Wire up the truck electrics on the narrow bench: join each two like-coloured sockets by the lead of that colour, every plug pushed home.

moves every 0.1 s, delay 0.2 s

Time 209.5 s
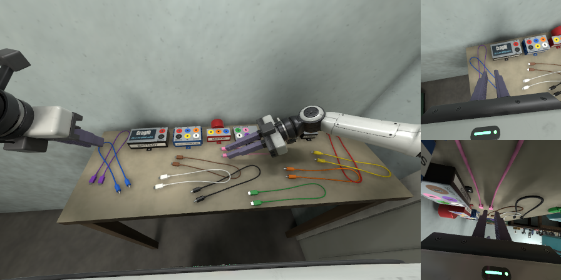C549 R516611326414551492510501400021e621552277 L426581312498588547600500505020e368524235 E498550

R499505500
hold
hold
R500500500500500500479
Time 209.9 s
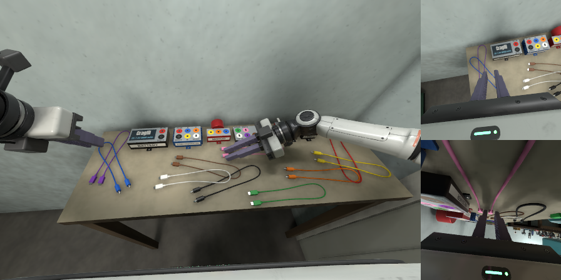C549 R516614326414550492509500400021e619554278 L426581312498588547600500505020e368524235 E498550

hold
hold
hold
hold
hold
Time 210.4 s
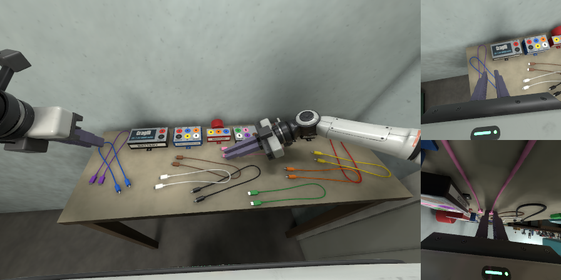C549 R516614326414550492509500400012e619554278 L426581312498588547600500505020e368524235 E498550

R500492500
R500483500
R500476500
R501475500
R500484500
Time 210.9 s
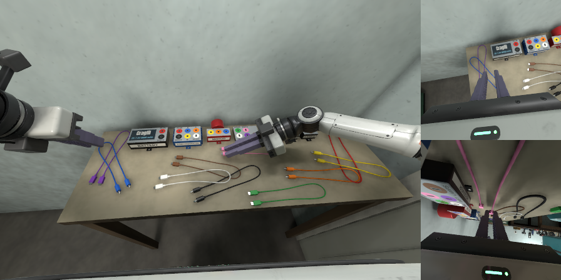C549 R516610326414551492509500400012e620553277 L426581312498588547600500505020e368524235 E498550

R500495500
hold
hold
R506498499501499492500
R513495498501498483500
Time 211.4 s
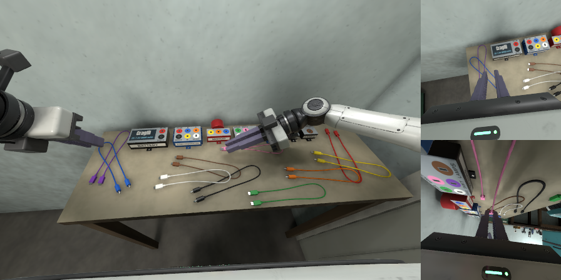C549 R516604326414550492509500400012e621550277 L426581312498588547600500505020e368524235 E498550

R518493498502497477500
R521494497503497474500e493462510 Le500501500
R523494497503496472500
R524493497503494472500
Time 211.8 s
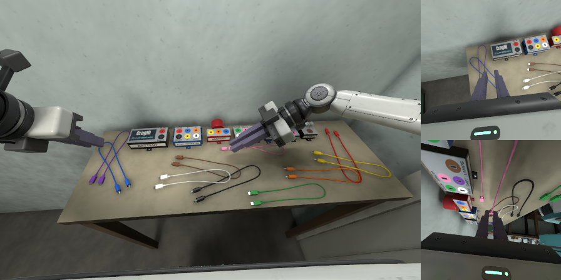C549 R520602325427568491512500401012e621541278 L426581312498588547600500505020e368524235 E498550

R524493497504493473500
R524493497505491474500
R524494497505488475500
R525495497506486476500e480475509
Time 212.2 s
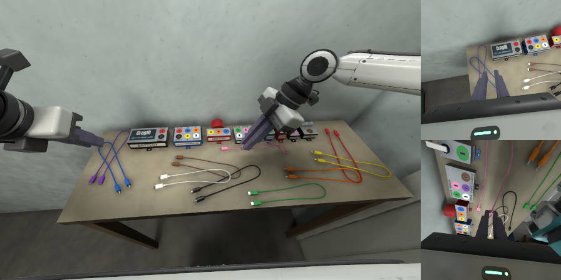C549 R531599324461592492520499402012e615526283 L426581312498588547600500505020e368524235 E498550

R525496498507484478500e483478506
R525497498507481481500e488484503
R524499498507479484500e494489500
R523500499507477486500e500492497
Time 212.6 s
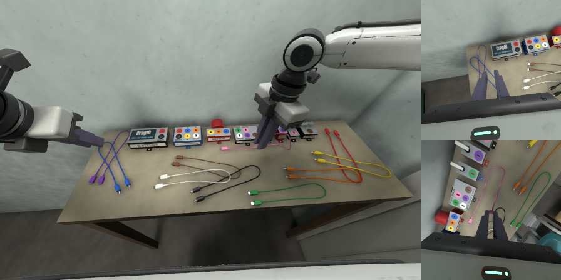C549 R542597323497600497539499408012e607516287 L426581312498588547600500505020e368524235 E498550

R522502499508476488500e505495494
R522503499508476490500e511497490
R521503500507475492500
R520503500506474494500
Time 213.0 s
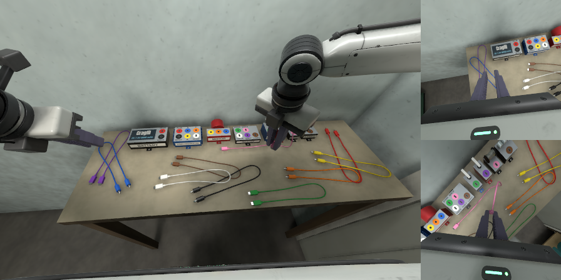C549 R552597322518598512568497427012e607512285 L426581312498588547600500505020e368524235 E498550

R519503500506473496500
R518502501506473497500
R517502502505474497500e529511470
R516502502504473498500e532519464
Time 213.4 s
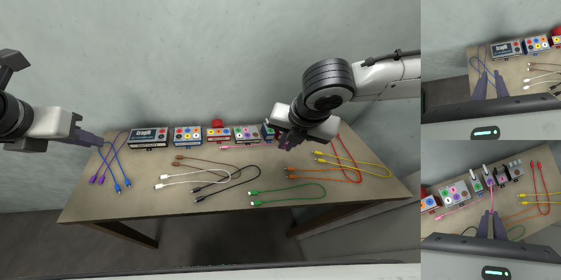C549 R561598322518594530591496459012e617514277 L426581312498588547600500505020e368524235 E498550

R516502504504473499500e530527461
R516502505504473499500
R514501507503472499500
R513500509503472500500
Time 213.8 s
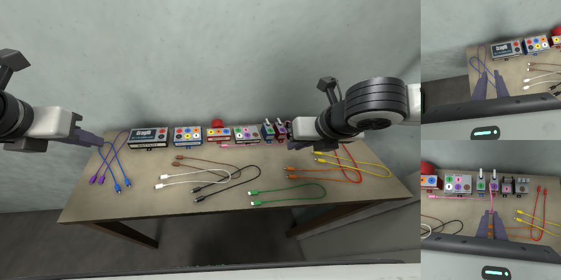C549 R569599324505591542600495498012e631522262 L426581312498588547600500505020e368524235 E498550

R512499510503472500500
R510499511502472500500
R508499512502472500500
R507499512502472500500
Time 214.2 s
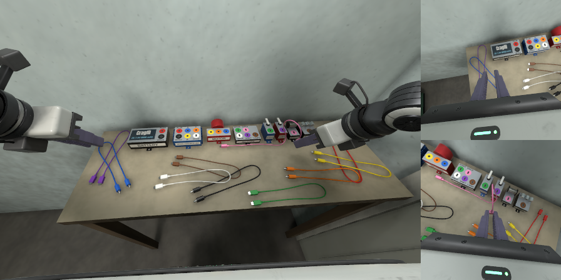C549 R574599327486588545592494539012e638532246 L426581312498588547600500505020e368524235 E498550

R507499512501472500500
R506499513501472500500
R505499513501471500500
R505499513501471500500e492489524
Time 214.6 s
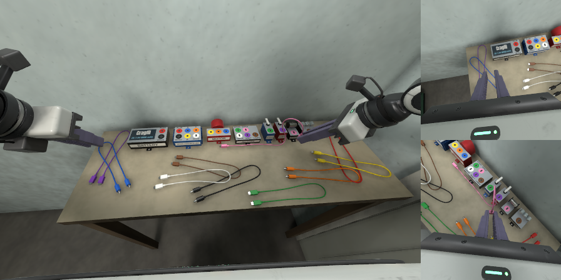C549 R578598333468588536568494573012e639533245 L426581312498588547600500505020e368524235 E498550

R505498513501472500500e489488529
R504498513501472499500
R504500512501472500500
R505501514501474500500
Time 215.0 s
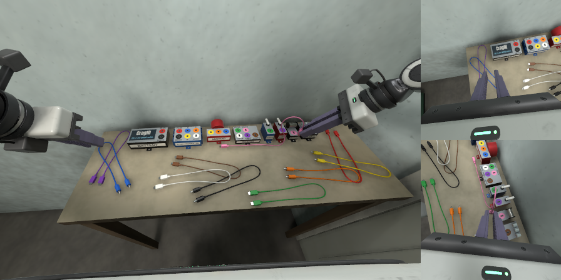C549 R580598339455587520531494595012e635529255 L426581312498588547600500505020e368524235 E498550

R507505519501483500500
R509509522
R507513515501499499500
R503514507
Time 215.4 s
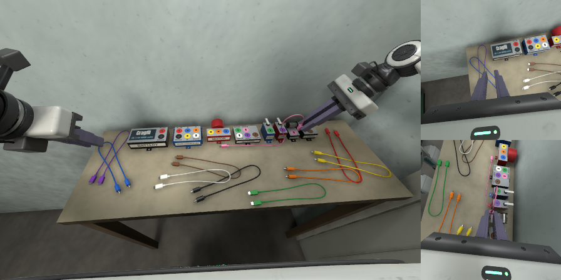C549 R582598345450587504495493600012e627528270 L426581312498588547600500505020e368524235 E498550

R501509502
hold
R501500500500500500500
hold
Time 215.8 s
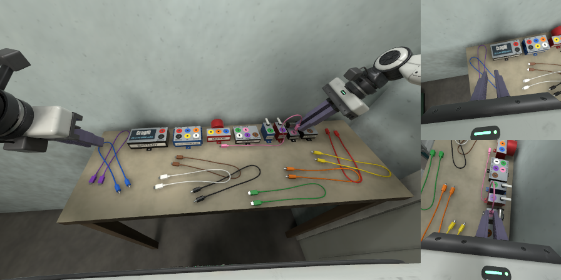C549 R584604349451587504494492600012e625530274 L426581312498588547600500505020e368524235 E498550

hold
R499504500499500502500
R499508500499500503500
R500509500
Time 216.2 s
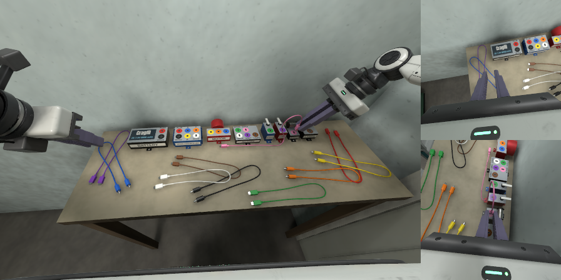C549 R584604349451587504494492600012e625530274 L426581312498588547600500505020e368524235 E498550

R500506500e499499501
R500506500
R500509500
R500513501
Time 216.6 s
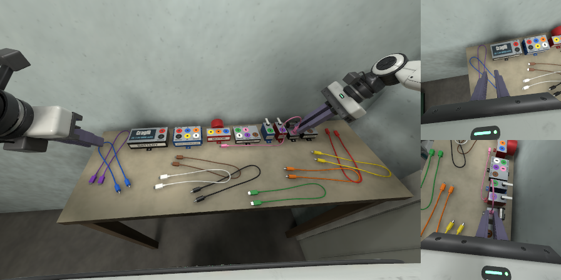C549 R584606350448585503494493600012e624532275 L426581312498588547600500505020e368524235 E498550

R500517501
R500517500
R500513500
R500506499
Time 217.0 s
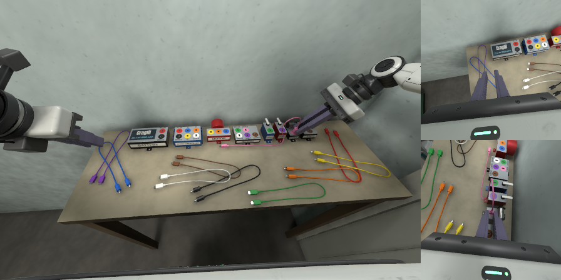C549 R584608350447585503494492600012e624533276 L426581312498588547600500505020e368524236 E498550

R500501499
R500499499
hold
hold
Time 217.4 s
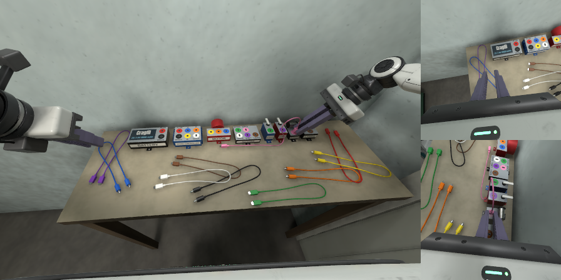C549 R584608350448585503494493600012e624532275 L426581312498588547600500505020e368524235 E498550

R500499499500499500510
R500499499500499500506
hold
hold
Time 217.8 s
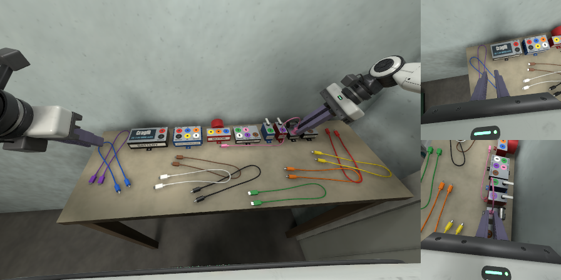C549 R584608350448586503494493600013e624532275 L426581312498588547600500505020e368524235 E498550

R502495503
R506488501
R510480500501505500500
R512476499500512500500
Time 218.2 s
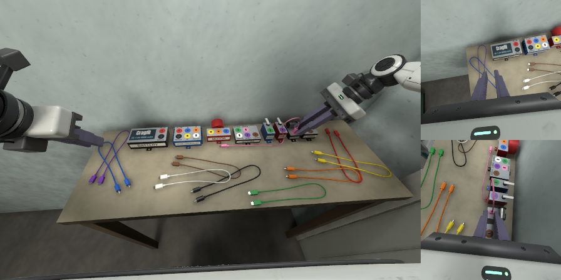C549 R584607349448586502493494600017e624532275 L426581312498588547600500505020e368524235 E498550

R510478498499519500500e515489474
R507482498499525500500e516490471
R503485496500528500500
R500487494500528500500
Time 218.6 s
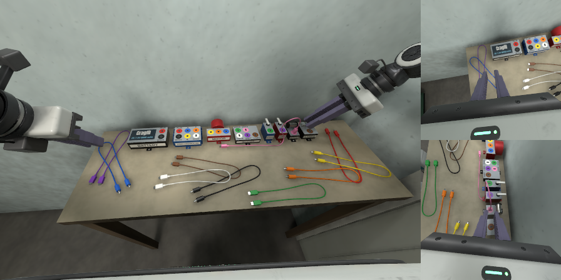C549 R589597349450586513515494599018e629529268 L426581312498588547600500505020e368524235 E498550

R497489492499528500503
R493494489498529500500
R490497487498529500500
R489498486498529499500
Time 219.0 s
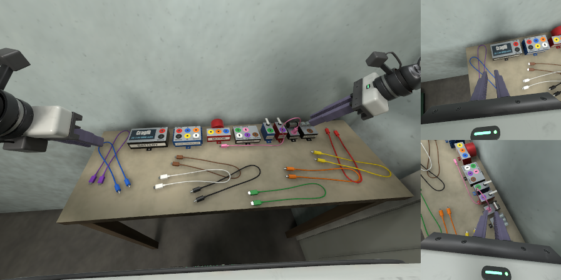C549 R589592346461586532555494583018e636528254 L426581312498588547600500505020e368524235 E498550

R489500486498529499500
R489501487498529500500
R489501487498529500500
R488501487498529500500
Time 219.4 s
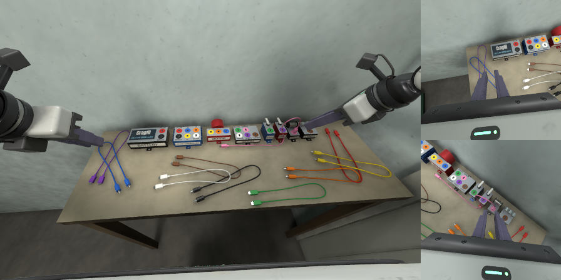C549 R584591340479587544585494552021e638530247 L426581312498588547600500505020e368524235 E498550

R487501486497529500500
R487501486496528501500
R486502487496528501500
R485502487496529501500
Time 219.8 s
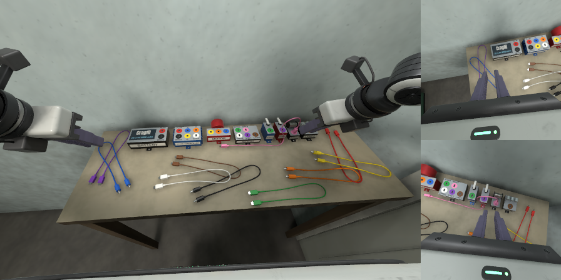C549 R578591334500589546599495511021e636526252 L426581312498588547600500505020e368524235 E498550

R483502488495529502500e476479535
R482502488495528502500e473480534
R481501489494528503500e472484531
R479501490494528504500e473489528
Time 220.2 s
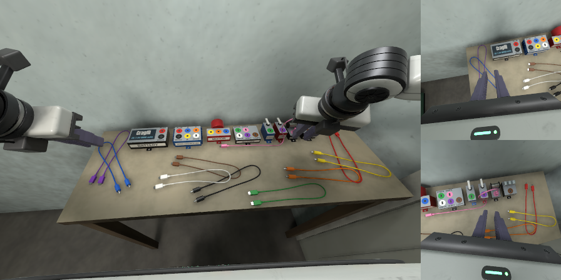C549 R571592328516592536595496469021e627518267 L426581312498588547600500505020e368524235 E498550

R478501492493528506500e475492524
R476501493493527507500
R474501495493526509500
R473501497493525511500
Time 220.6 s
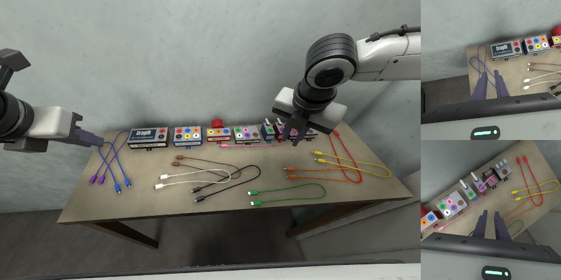C549 R562593324522596518574496432021e615513279 L426581312498588547600500505020e368524235 E498550

R471501500493524514500
R469501502493522516500
R468502504493520519500
R468503507494518521500e506514500
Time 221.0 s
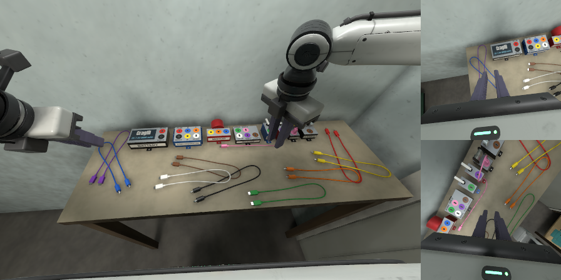C549 R550593323508600501544497410021e609514285 L426581312498588547600500505020e368524235 E498550

R468503511495515523500e510516497
R469504514496512525500e513520495
R470506515496510527500
R472507516497507528500
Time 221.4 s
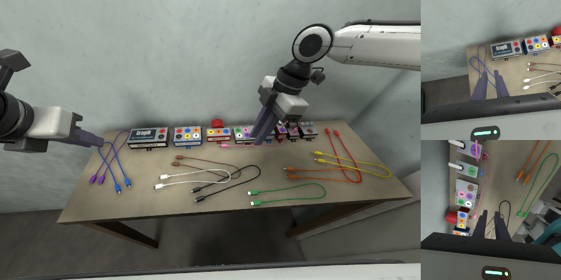C549 R535594327475597493520498402021e611520286 L426581312498588547600500505020e368524235 E498550

R474510516498505529500
R475513515498504529500
R480516512499504524500
R488519507500503517500
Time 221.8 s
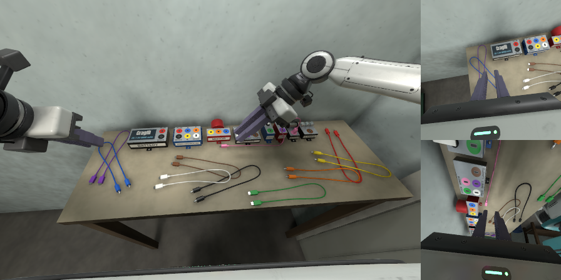C549 R523598333437577493510499401021e616533284 L426581312498588547600500505020e368524235 E498550

R494515502500501510500
hold
hold
hold
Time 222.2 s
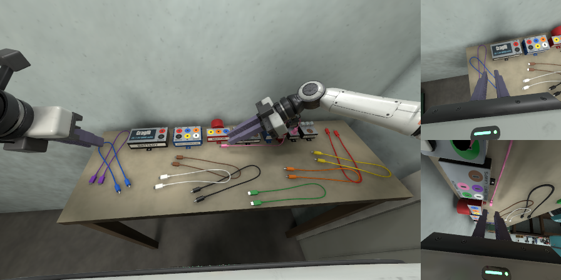C549 R518605336421561494507499400021e617547282 L426581312498588547600500505020e368524235 E498550

R500501500
R498501501
R495500502501498500500
R494503502
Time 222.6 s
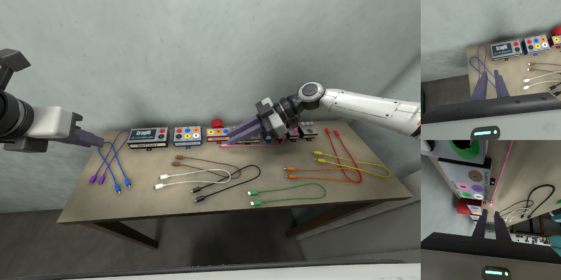C549 R518605336421561494507499400021e617547282 L426581312498588547600500505020e368524235 E498550

R495509500
R496514499
R497515500
R498511500e497500503
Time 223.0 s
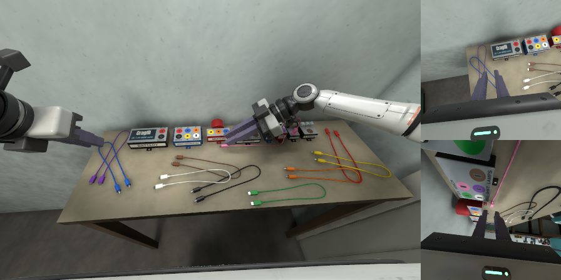C549 R516607336421561493509500400021e615548284 L426581312498588547600500505020e368524235 E498550

R501506500500500499500e499499501
R502505500e499500501
R500508500e498503501
R498508500
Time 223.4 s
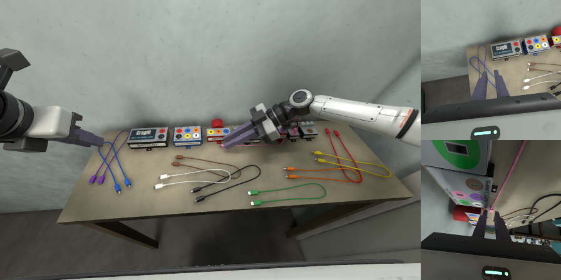C549 R515611336422562493509500400021e614550285 L426581312498588547600500505020e368524235 E498550

R499506500
R500504500
hold
hold
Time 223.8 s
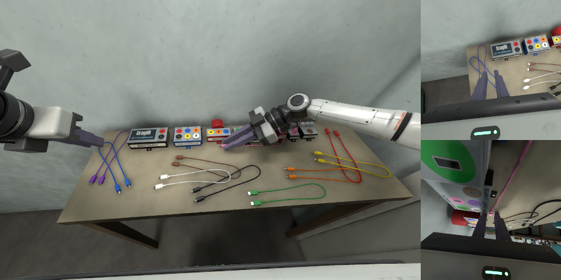C549 R515615336422562493509500400021e613551285 L426581312498588547600500505020e368524235 E498550

R500500500500500500479
hold
hold
hold
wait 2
